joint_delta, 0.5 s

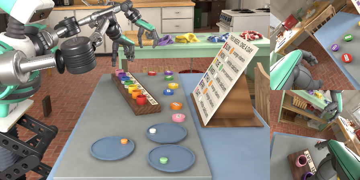R joints 114 3 -79 88 78 -70 32, 477 207 108, 0 0 -100, 57 82 0, 96, tips 15 -12 123, 24 106 124, 6 106 125, -9 40 66, -22 39 60. L joints 130 76 -96 91 90 -71 10, 591 423 134, -1 0 -100, -100 9 1, 47, tips 15 -16 125, 24 -78 125, 6 -78 126, -10 -40 66, -22 -39 60. Torso joints 130. Base. Camera 592 -1100 434, -5 94 -33, 100 4 -3

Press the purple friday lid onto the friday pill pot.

R500585495548505498507473t500520502i500482501m500483500r500500500l500500500 L471421494466483533549508t500504500i500496500m500496500r500499499l500500500 B500500500
